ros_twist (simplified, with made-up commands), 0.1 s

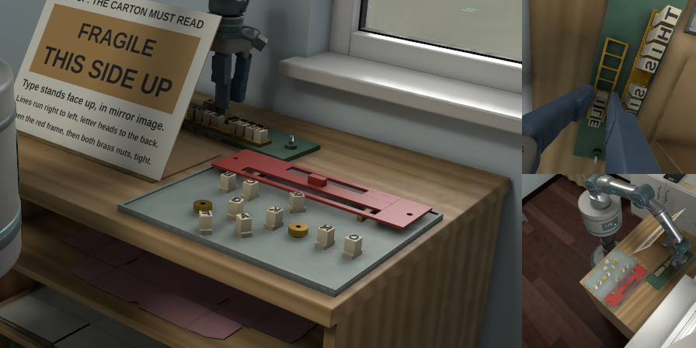R 699 227 54, 0 -1 -100, -97 -23 0, 25. Base. Camera -241 -1151 576, 56 74 -37, 81 -58 6

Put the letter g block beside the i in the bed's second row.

twist: {linear: {x: 0.054, y: -0.129, z: 0.039}, angular: {x: 0.00, y: 0.00, z: 0.00}}
gripper: {position: 0.025}
cmd_vel: {linear: {x: 0.000, y: 0.000}, angular: {z: 0.00}}
